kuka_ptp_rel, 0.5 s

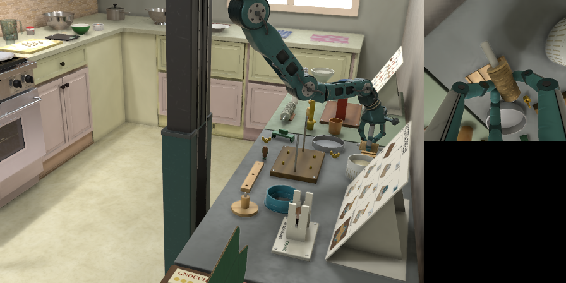R joints -40 34 57 -11 -52 -163, 513 346 926, 0 0 -100, -89 -45 0, 26, tips 0 -9 148, 38 22 152, -9 5 149. Torso joints 816. Base. Camera 435 -1467 1658, -28 87 -40, 95 31 2

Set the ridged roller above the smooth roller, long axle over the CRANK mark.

PTP_REL {A1 0.61, A2 -10.21, A3 28.85, A4 -9.57, A5 -25.39, A6 13.88}
GRIP(10.2)
SET_thumb({thumb_x 0.0, thumb_y 3.2, thumb_z -2.9})
SET_index({index_x -4.0, index_y -2.0, index_z -3.1})
SET_middle({middle_x 5.3, middle_y -1.2, middle_z -5.1})
